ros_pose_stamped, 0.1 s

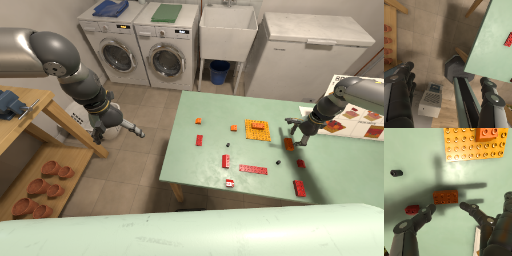R 479 -521 884, 0 0 -100, 98 -18 0, 46, tips 0 -33 145, 23 102 129, 0 31 146, -23 100 132. L 421 241 1060, 0 0 -100, 0 -100 0, 126, tips 0 76 145, 23 -74 147, 0 -74 147, -23 -74 147. Base. Camera 126 -4 1528, 56 -2 -83, -4 -100 0
right_pose: {position: {x: 0.4788, y: -0.5207, z: 0.8842}, orientation: {x: 0.768, y: 0.640, z: 0.002, w: 0.001}}
right_gripper: {position: 0.0463}
right_thumb: {thumb_x: 0.0000, thumb_y: -0.0329, thumb_z: 0.1449}
right_index: {index_x: 0.0230, index_y: 0.1025, index_z: 0.1289}
right_middle: {middle_x: 0.0000, middle_y: 0.0311, middle_z: 0.1464}
right_ring: {ring_x: -0.0230, ring_y: 0.0999, ring_z: 0.1316}
left_pose: {position: {x: 0.4213, y: 0.2414, z: 1.0599}, orientation: {x: -1.000, y: 0.000, z: 0.001, w: 0.000}}
left_gripper: {position: 0.1261}
left_thumb: {thumb_x: 0.0000, thumb_y: 0.0757, thumb_z: 0.1449}
left_index: {index_x: 0.0230, index_y: -0.0740, index_z: 0.1465}
left_middle: {middle_x: 0.0000, middle_y: -0.0740, middle_z: 0.1465}
left_ring: {ring_x: -0.0230, ring_y: -0.0740, ring_z: 0.1465}
base: {forward: 0.0000, left: 0.0000, turn_left: 0.000}

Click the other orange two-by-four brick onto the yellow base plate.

right_pose: {position: {x: 0.4779, y: -0.5204, z: 0.8781}, orientation: {x: 0.768, y: 0.640, z: 0.002, w: 0.001}}
right_gripper: {position: 0.0461}
right_thumb: {thumb_x: 0.0000, thumb_y: -0.0326, thumb_z: 0.1448}
right_index: {index_x: 0.0230, index_y: 0.1017, index_z: 0.1292}
right_middle: {middle_x: 0.0000, middle_y: 0.0312, middle_z: 0.1463}
right_ring: {ring_x: -0.0230, ring_y: 0.1042, ring_z: 0.1273}
left_pose: {position: {x: 0.4213, y: 0.2415, z: 1.0598}, orientation: {x: -1.000, y: 0.000, z: 0.001, w: 0.000}}
base: {forward: 0.0001, left: 0.0001, turn_left: 0.000}
